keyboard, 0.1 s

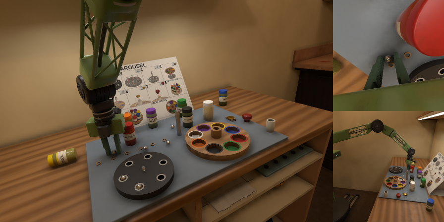R -222 359 512, 0 100 0, 100 0 5, 27. Base. Camera 372, -4 39 92, 99 11 0

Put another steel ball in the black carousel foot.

> q1 x15
